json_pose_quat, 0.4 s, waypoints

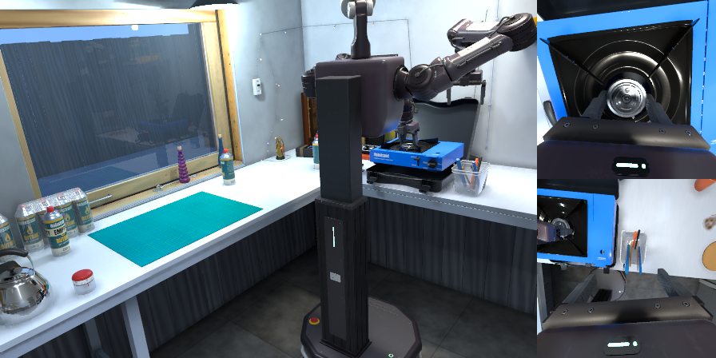R 431 -262 397, 19 3 -98, 15 -99 0, 110. L 545 17 162, 20 -5 -98, -24 -97 0, 67. Base. Camera -1325 -769 678, 70 65 -31, 66 -75 -9
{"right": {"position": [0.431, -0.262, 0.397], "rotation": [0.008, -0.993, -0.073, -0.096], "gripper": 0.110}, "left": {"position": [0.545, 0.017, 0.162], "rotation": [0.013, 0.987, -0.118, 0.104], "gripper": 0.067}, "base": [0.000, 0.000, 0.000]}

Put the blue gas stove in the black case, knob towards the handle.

{"right": {"position": [0.430, -0.262, 0.397], "rotation": [0.007, -0.993, -0.073, -0.096]}, "left": {"position": [0.544, 0.020, 0.149], "rotation": [0.023, 0.987, -0.118, 0.103], "gripper": 0.057}}
